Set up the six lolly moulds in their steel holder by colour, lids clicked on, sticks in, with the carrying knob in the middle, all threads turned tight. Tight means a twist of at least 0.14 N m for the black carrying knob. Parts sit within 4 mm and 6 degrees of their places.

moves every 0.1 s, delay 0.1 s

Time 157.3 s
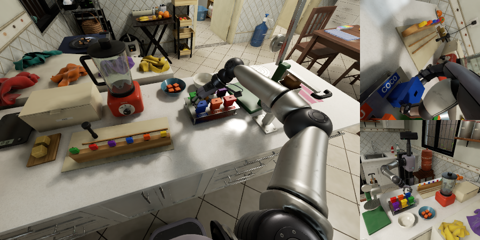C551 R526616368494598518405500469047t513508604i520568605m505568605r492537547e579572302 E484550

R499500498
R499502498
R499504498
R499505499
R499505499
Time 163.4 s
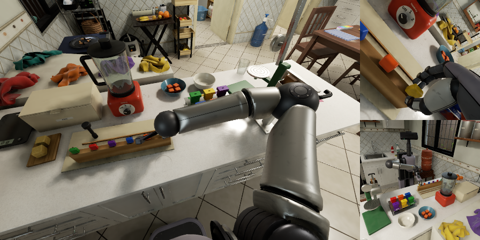C551 R485618329500600500477500597024t513521604i520558605m505558605r492534555e564557308 E484550

Rt500503500m500495500
Rt500504500i500494500m500496500
Ri500494500m500496501
Rt500503500i500494500m500495500
Rt500503500i500494500m500495500
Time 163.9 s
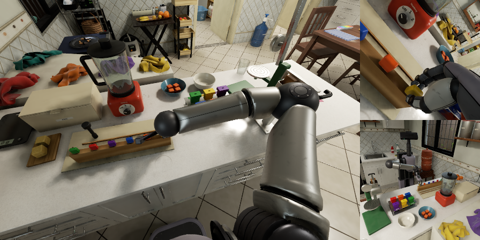C551 R485618329500600500477500597012t513526604i520550606m505552606r492534555e564557308 E484550

Rt500503500i500499499m500494499
Rt500504500m500499500
Rt500503499i499495498m500498499
Rt501510497i499491498m500496498r500500498
Rt501516494i498488497m499491496
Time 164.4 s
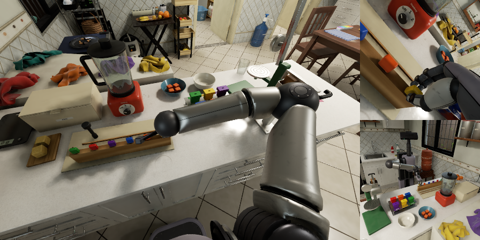C551 R485618329500600500477500597009t513527604i520549606m505549606r492534555e564557308 E484550

R499496499t501516494i498488496m499491496r500500498
R499476498t501517494i497488496m499490496r500500498e503494497
R500454499m500491496r500500498
R500438499r500500498
R501434500t502518493r500500498
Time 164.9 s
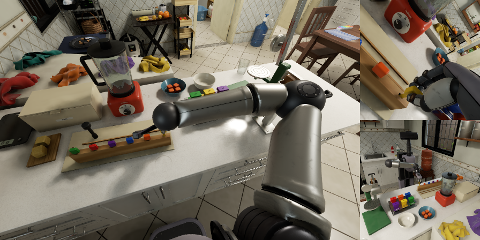C551 R485606329500600500477500597007t512528604i520546606m506548605r492534551e566553306 E484550

R502434503e505477488
R506437508r500500498e506482488
R516450520e512492489
R527465532500499500500e518501490
R536481543500498500500r500501498e523511492
